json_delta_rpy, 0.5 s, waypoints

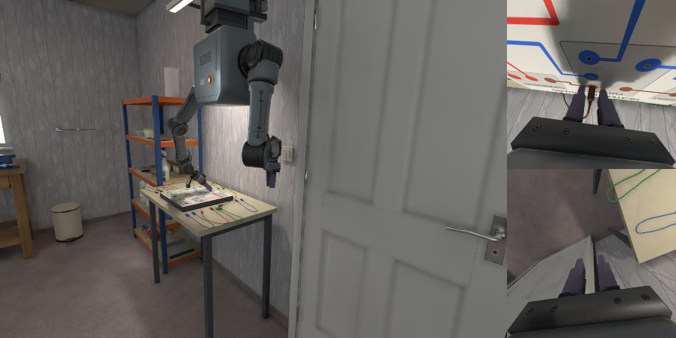R 247 -15 1012, 0 0 -100, 12 99 0, 25. L 140 575 860, 70 -2 -72, 3 100 0, 25. Base. Camera -493 -1053 1355, 51 84 -20, 85 -52 2

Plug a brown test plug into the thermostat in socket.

{"right": {"position": {"x": 0.1, "y": -0.1, "z": -0.1}}, "left": {"position": {"x": -42.0, "y": 16.9, "z": 101.6}, "rotation": {"roll": 16.5, "pitch": 21.3, "yaw": -1.3}}, "base": {"forward": 0.0, "left": 0.1, "turn_left": 0.0}}
